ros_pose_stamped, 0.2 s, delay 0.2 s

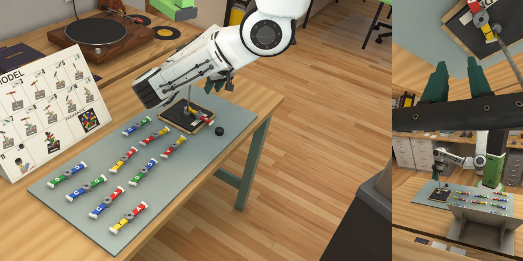R 695 -206 920, 37 -7 -92, 18 98 0, 32. Base. Camera -176 612 1683, 58 -51 -63, -59 -80 10
pose: {position: {x: 0.6947, y: -0.2057, z: 0.9196}, orientation: {x: 0.089, y: 0.977, z: -0.018, w: 0.193}}
gripper: {position: 0.0320}
base: {forward: 0.0000, left: 0.0000, turn_left: 0.000}

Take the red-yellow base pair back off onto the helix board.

pose: {position: {x: 0.6692, y: -0.1792, z: 0.8793}, orientation: {x: -0.060, y: 0.978, z: 0.014, w: 0.198}}
base: {forward: 0.0003, left: -0.0002, turn_left: 0.000}
